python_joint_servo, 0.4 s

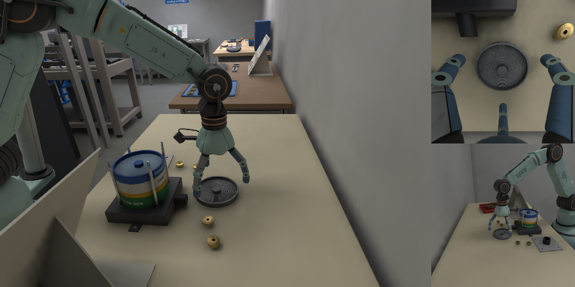R joints -11 19 96 -2 55 -41, 473 93 51, -1 0 -100, 59 81 -1, 139, tips 0 -78 146, 67 39 146, -66 38 146. Torso joints 168. Base. Camera 500 -430 431, -4 88 -47, 100 2 -5
arm.servo_j([-0.193, 0.327, 1.669, -0.044, 0.968, -0.722])
arm.gripper.move(0.139)
arm.move_thumb(0.000, -0.078, 0.146)
arm.move_index(0.067, 0.039, 0.146)
arm.move_middle(-0.066, 0.038, 0.146)
torso.move(0.168)
base.move(0.000, 0.000, 0.000)

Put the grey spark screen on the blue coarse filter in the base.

arm.servo_j([-0.191, 0.332, 1.684, -0.044, 0.943, -0.722])
arm.gripper.move(0.138)
arm.move_thumb(0.000, -0.077, 0.147)
